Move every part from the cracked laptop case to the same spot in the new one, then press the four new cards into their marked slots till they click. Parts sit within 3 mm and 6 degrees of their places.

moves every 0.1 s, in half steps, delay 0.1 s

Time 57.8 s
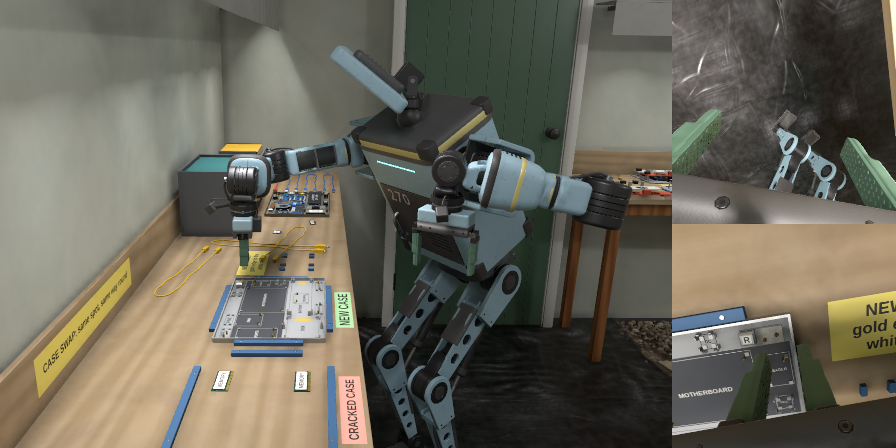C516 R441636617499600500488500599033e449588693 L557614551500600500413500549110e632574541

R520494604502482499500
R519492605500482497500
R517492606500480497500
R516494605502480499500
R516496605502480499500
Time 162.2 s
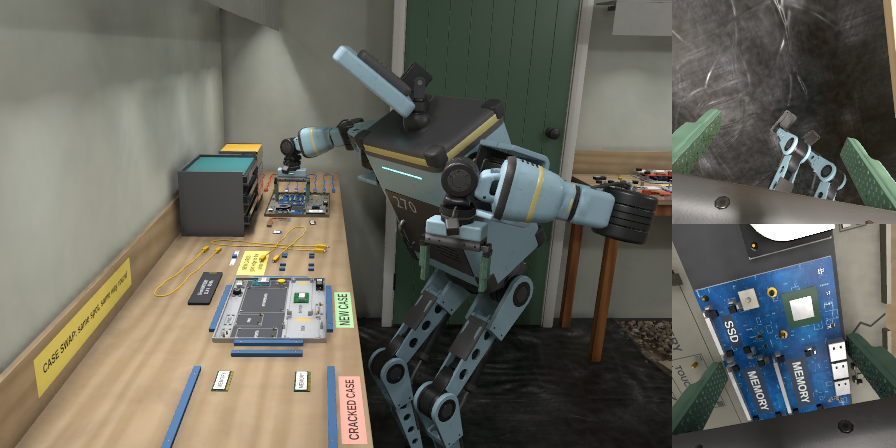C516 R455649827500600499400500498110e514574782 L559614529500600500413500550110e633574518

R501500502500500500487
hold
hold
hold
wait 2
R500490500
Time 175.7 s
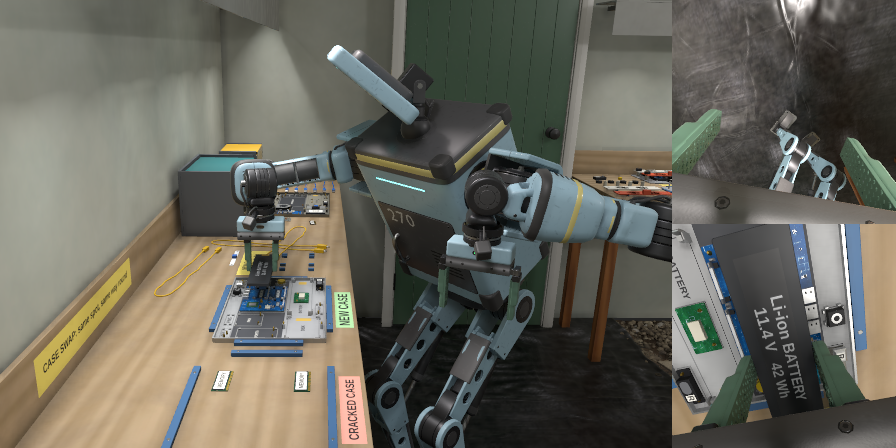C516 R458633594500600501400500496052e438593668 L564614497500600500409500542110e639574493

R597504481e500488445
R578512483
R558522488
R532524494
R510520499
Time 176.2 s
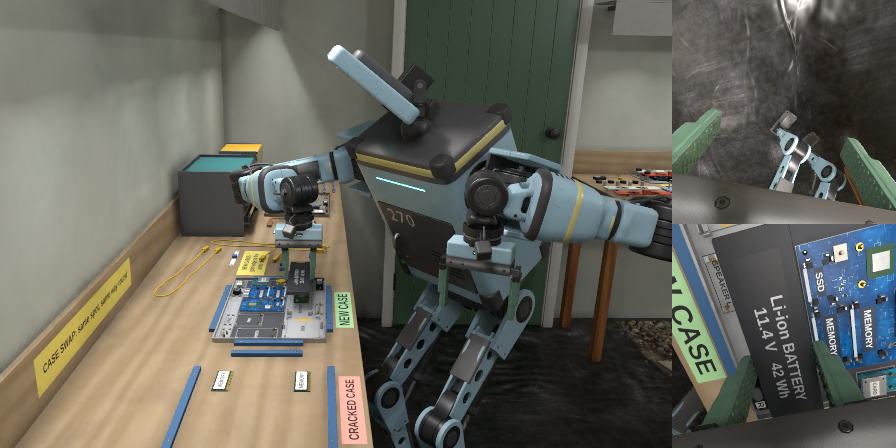C516 R479637590500600501400500496052e438593655 L564614497500600500409500542110e639574493

R503510500
hold
R499498498
hold
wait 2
R500510500
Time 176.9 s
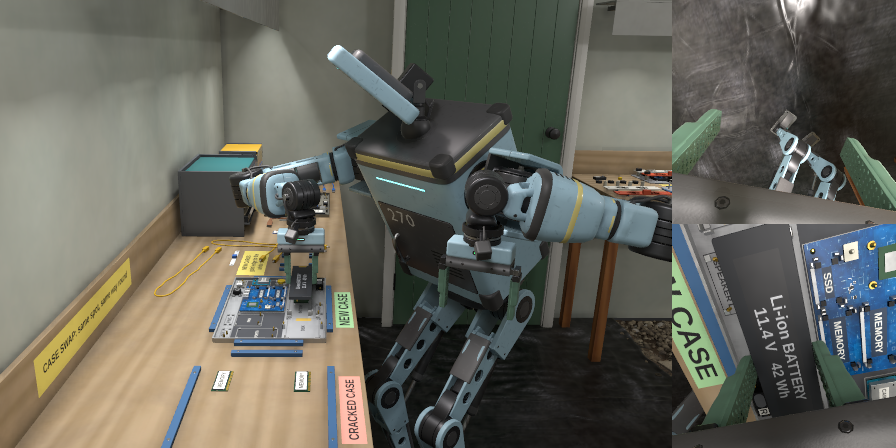C516 R479639590500600501400500496052e439595654 L564614497500600500409500542110e639574493

R500520500
R500520500
R500516500
R500516500
R500514500
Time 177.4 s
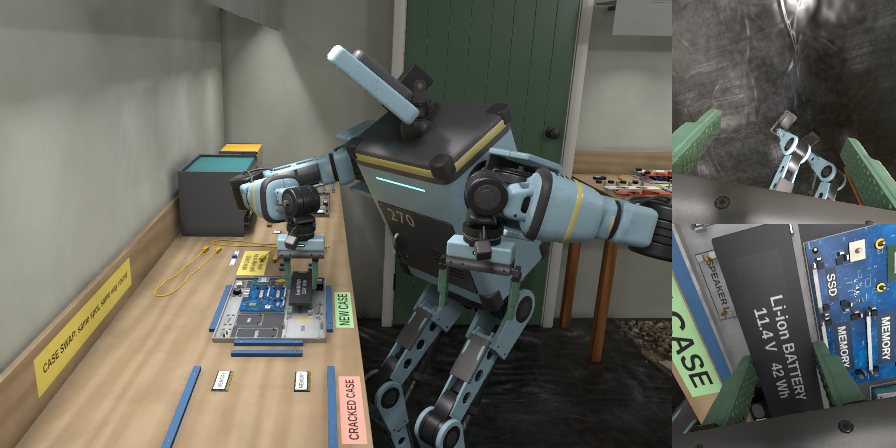C516 R479643590500600501400500496052e439597655 L564614497500600500409500542110e639574493

R499510498
R499508498
R500506500
hold
hold
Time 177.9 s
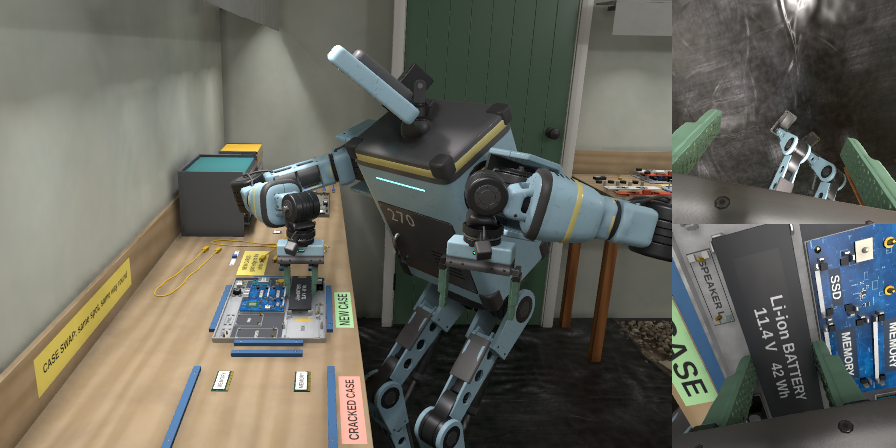C516 R479646590500600501400500496052e440599655 L564614497500600500409500542110e639574493

R501500502500500500510
R501500502500500500507
R500500500
hold
R500494500
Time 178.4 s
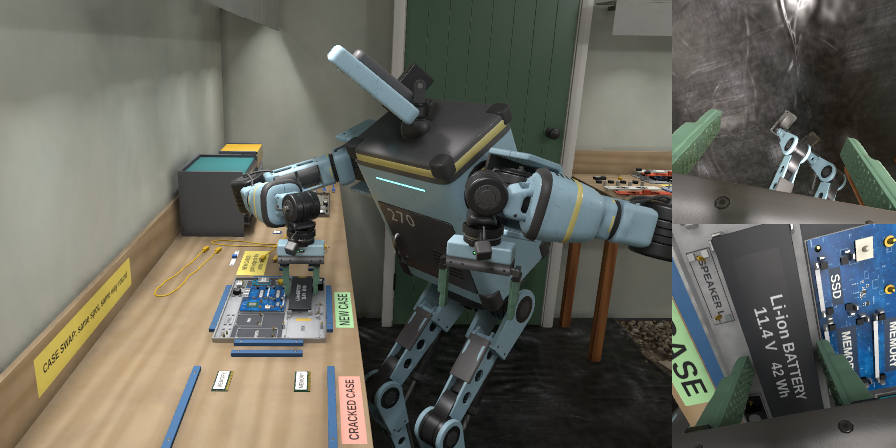C516 R479646590500600500400500496059e440599655 L564614497500600500409500542110e639574493

R500484500
R498468501
R497454505
R486456527500506500500
R471472562500514500500e490474569
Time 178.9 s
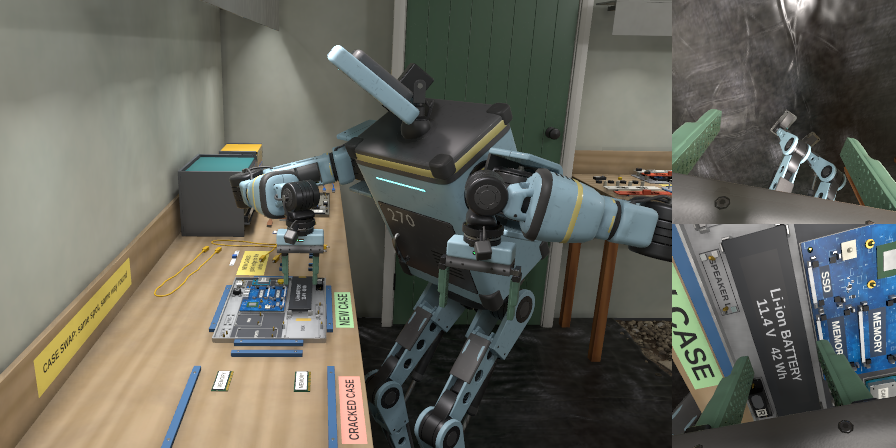C516 R478638591500600500400500497059e439596655 L564614497500600500409500542110e639574493

R458484586500518500484
R453488593500518500500
R454490594502518499500
R457492597503520500500
R460492598501520502500
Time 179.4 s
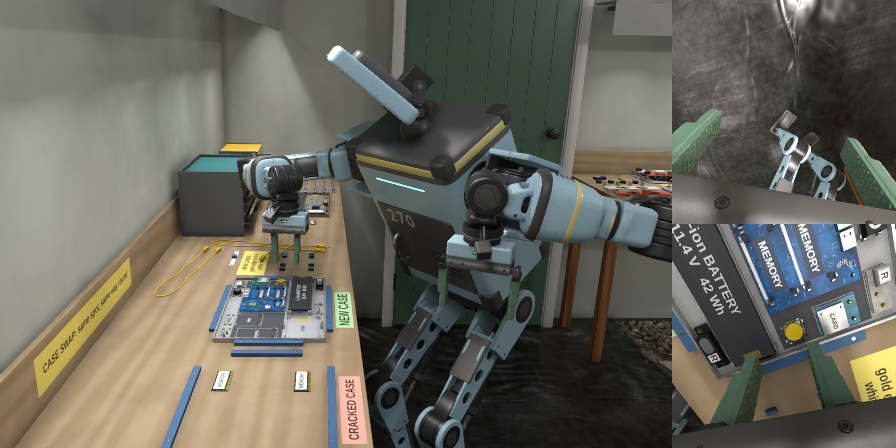C516 R467634614500600500401500514043e439590682 L563614497500600500409500542110e639574493

R462492598500518500500
R464492599500520500500
R465492601500520500500
R469492603501520502500
R472492603501520502500
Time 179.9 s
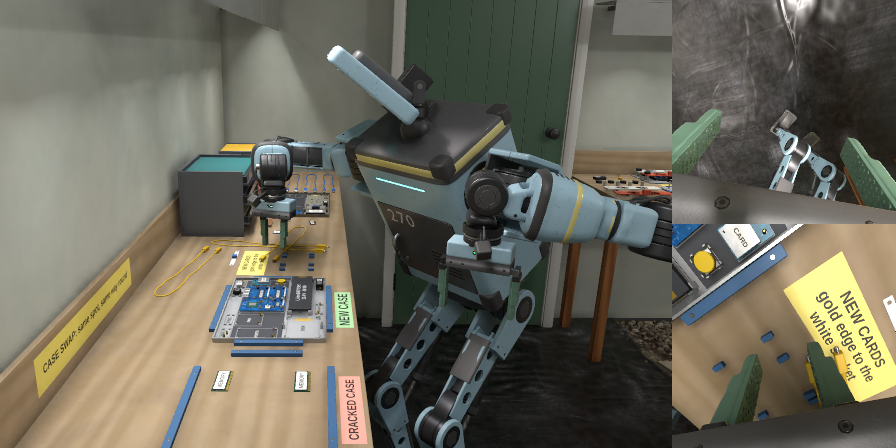C516 R457632642500600500405500532043e453581716 L564614497500600500409500542110e639574493

R475494603502520499500
R476494602502520499500e597454570
R480494603500522500500e603464562
R485496605500522500500
R487496605501520502500
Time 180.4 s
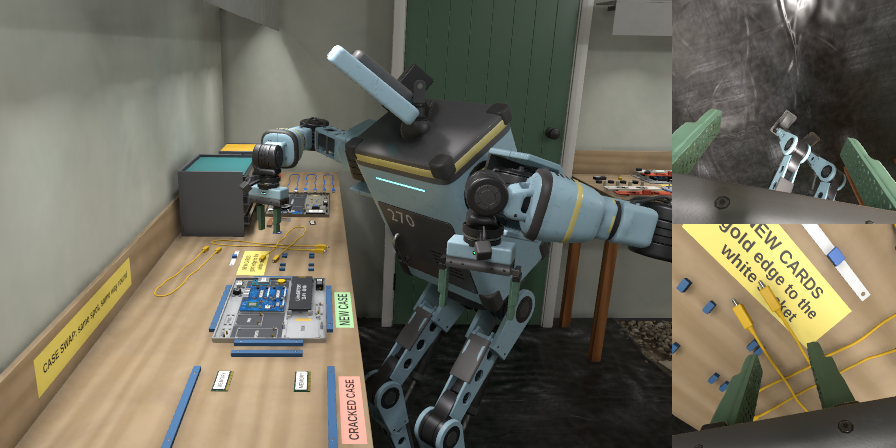C516 R451630670501600500414500550043e480569738 L564614497500600500409500542110e639574493

R490496606501520502500
R495496605500522500500
R499498606502522499500e584484515
R501498607503522500500e577490510
R503500605501522502500e570490506
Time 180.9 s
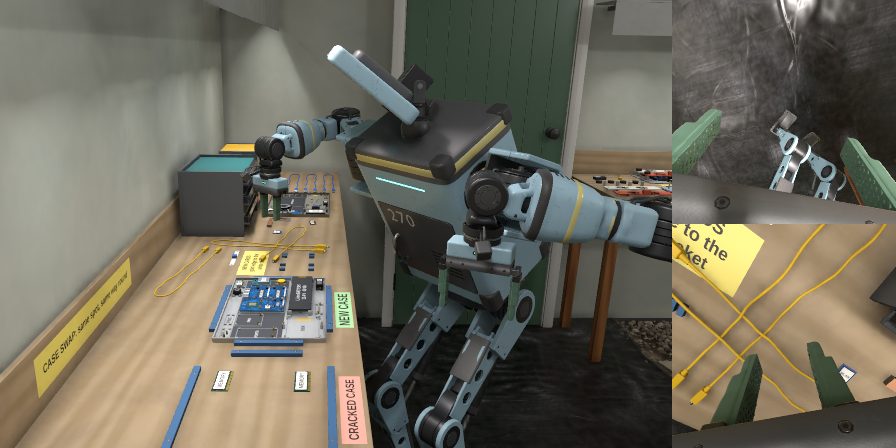C516 R449629699501600500426500567043e506561746 L564614497500600500409500542110e639574493

R507500604500520500500e565490502
R513500605500520500500e560492499
R516500605500522500500e553496497
R519500605502522499500e544496496
R520502604502522499500e540500497
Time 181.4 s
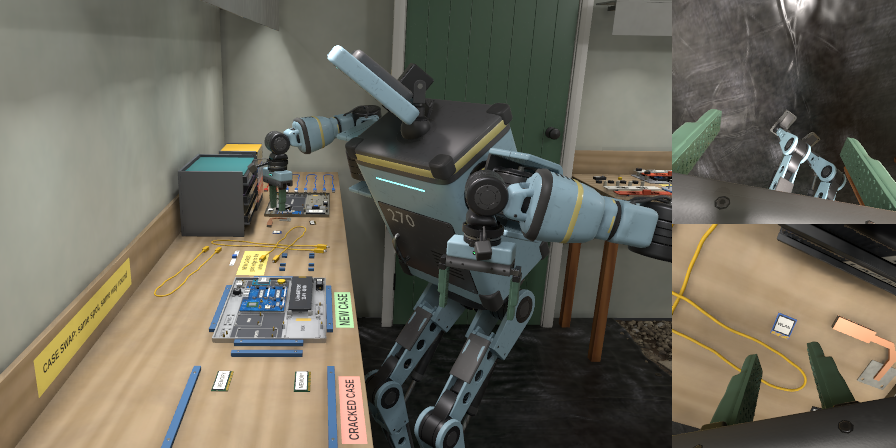C516 R452630728501600500441501580043e524559746 L564614497500600500409500542110e639574493

R523502604501520502500e539500496
R526504601501520502500e531506497
R530502600500522500500
R535504599502520499500
R538504599502520499500
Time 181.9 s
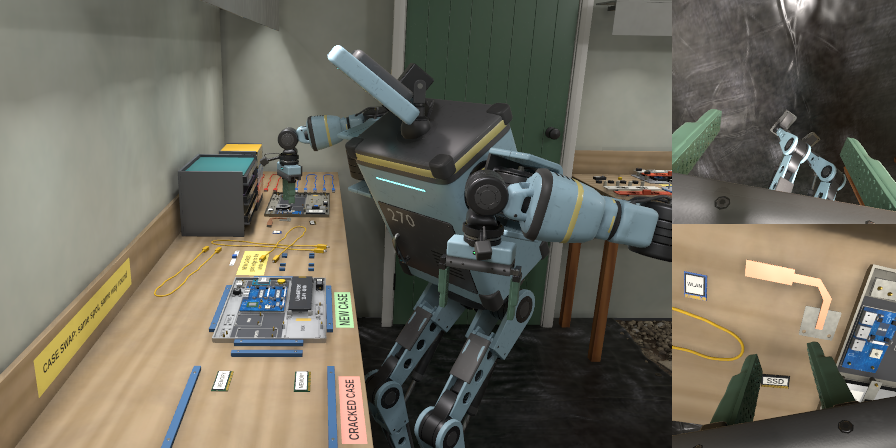C516 R459630756500600499458501591043e533560746 L564614497500600500409500542110e639574493

R538504597500520500500
R541506597501520502500
R545506596503520500500
R546506594502520499500e500520503
R548508593500520500500
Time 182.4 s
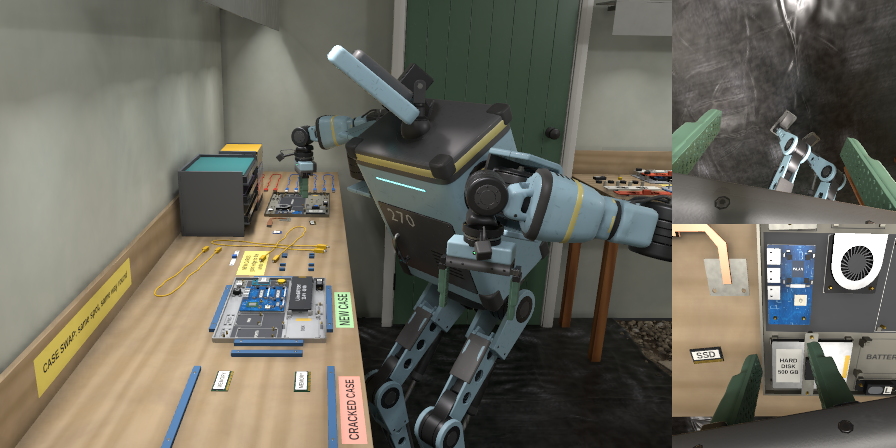C516 R470632783500600500476500597043e536562745 L564614497500600500409500542110e639574493

R551508591500518500500
R552508589502518499500
R551508585502518499500
R545512575502516499500
R535520557502512499500
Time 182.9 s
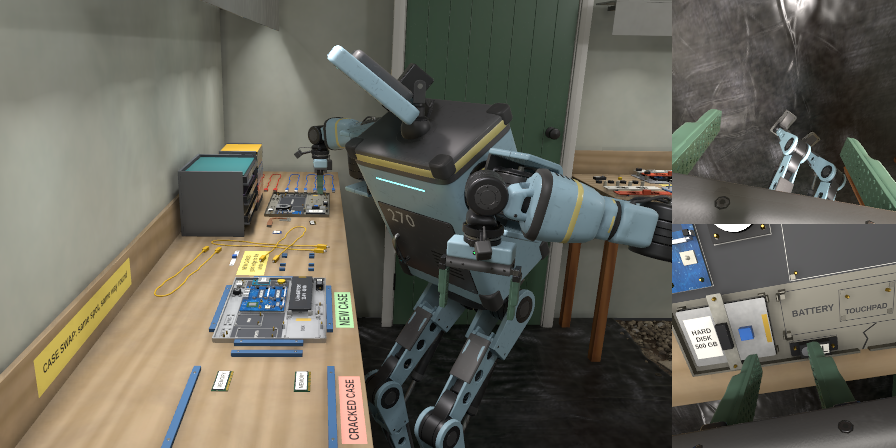C516 R484634807500600499493501600043e531569747 L564614497500600500409500542110e639574493

R521526534500508500500
R507524515
R501516504
hold
hold
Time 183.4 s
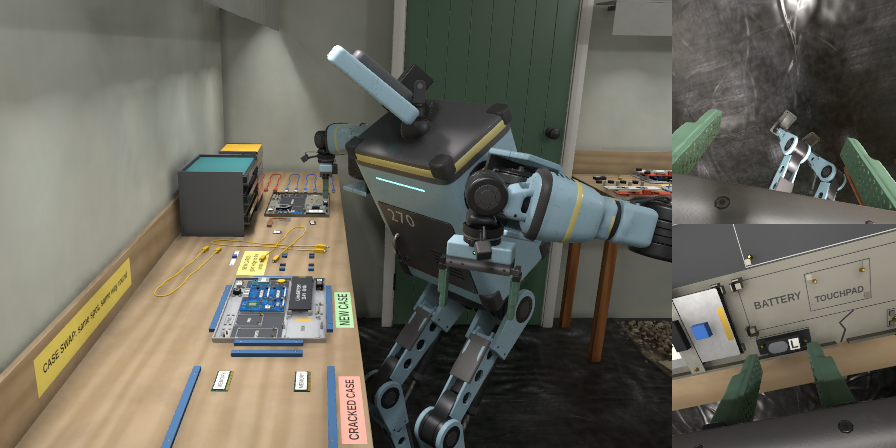C516 R488639814500600499498501600043e526574748 L564614497500600500409500542110e639574493

hold
R500512500
R499524498
R499526498
R500522500
R500518500
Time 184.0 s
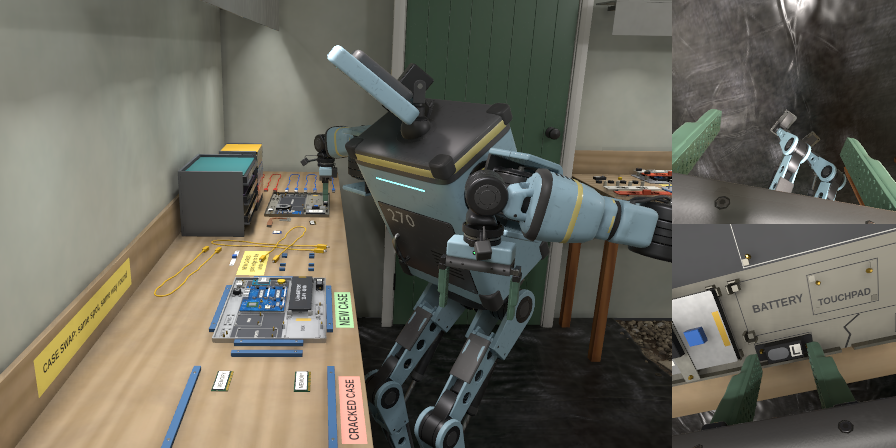C516 R488643813500600499498501600043e526577748 L564614497500600500409500542110e639574493

R500514500
R500508500
hold
R500500500
R500500500502500499489
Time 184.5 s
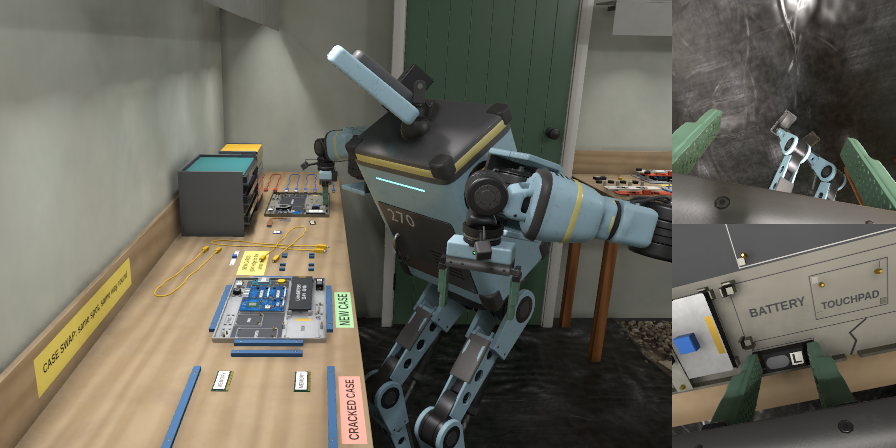C516 R488646814500600499498501600043e525578748 L564614497500600500409500542110e639574493

hold
hold
hold
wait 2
R500488500
R500476500
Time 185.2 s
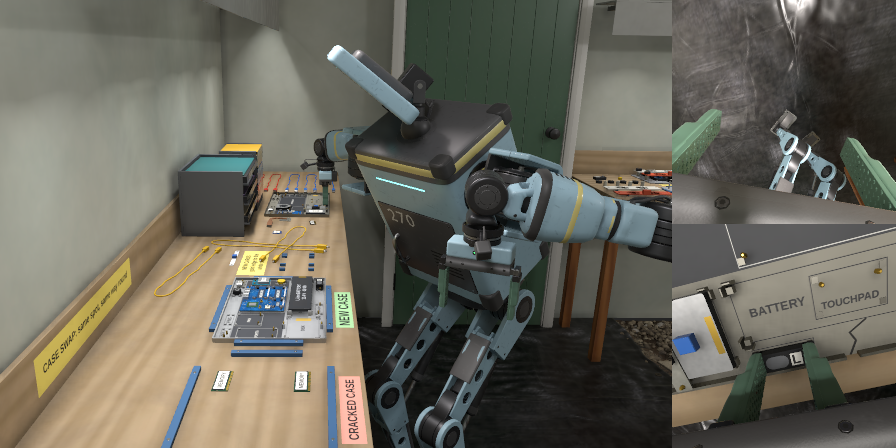C516 R488646814501600500498500600035e525578748 L564614497500600500409500542110e639574493

R497460497
R491452487
R472462458
R453480430500500503500
R443488415e533468493
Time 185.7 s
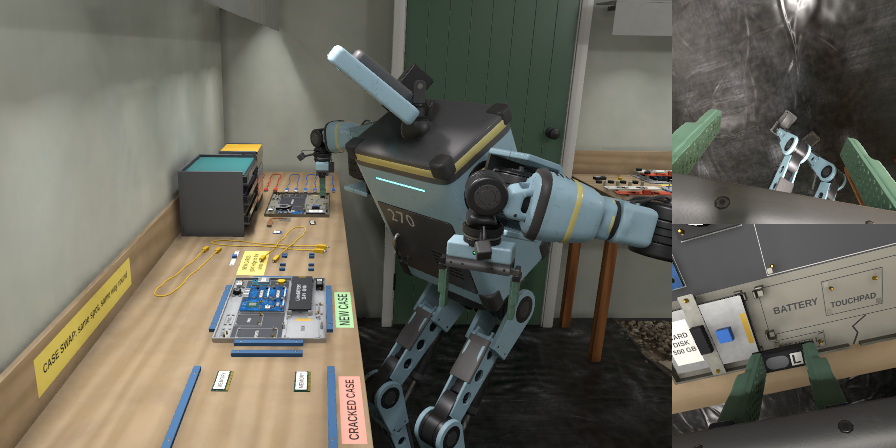C516 R484636807501600500498500600035e529572747 L564614497500600500409500542110e639574493

R442490410
R442492410
R445492410
R448492408
R451492405
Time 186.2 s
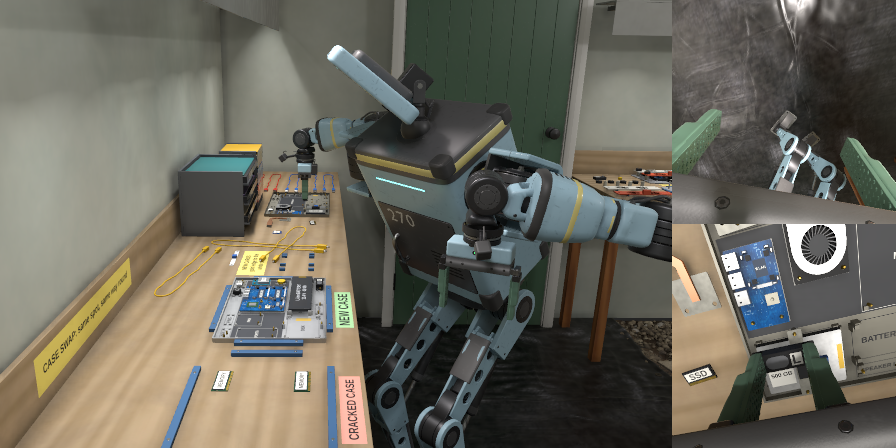C516 R468634783500600500498500600035e534564746 L564614497500600500409500542110e639574493

R452494404
R455494404
R458494404e483492501
R461494402e479494503
R462494401e473492502
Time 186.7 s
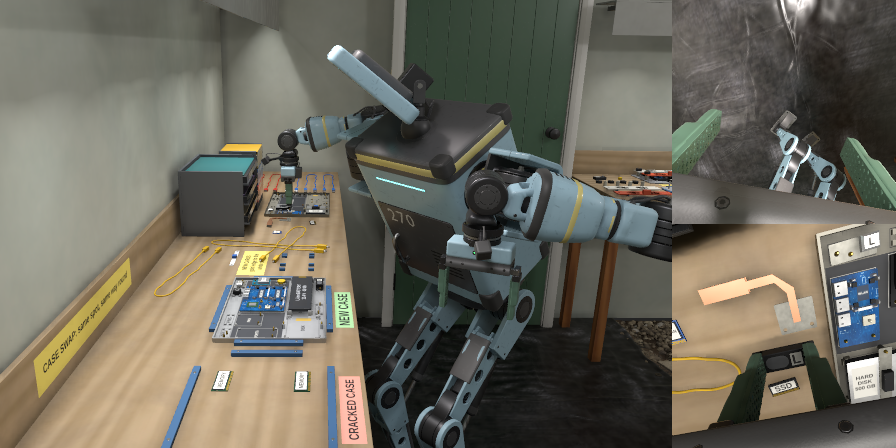C516 R456632756500600500498500600035e531559746 L564614497500600500409500542110e639574493

R464494399e467492502
R470496400e464496501
R474496399e462496501
R477494399e459498501
R480496396498498501500e453502501
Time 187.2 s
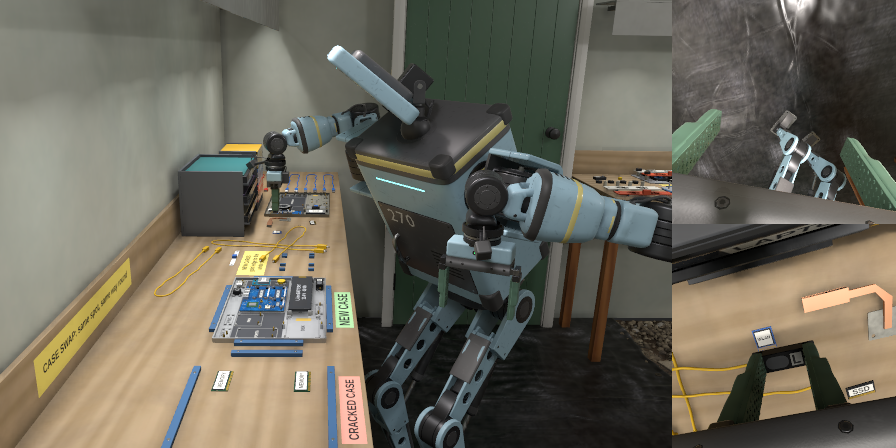C516 R448630728500600501498499600035e522558746 L564614497500600500409500542110e639574493

R483498394e448504500
R486498394e441506498
R491498394e434510493
R495498396e433514492
R500498395e426522487
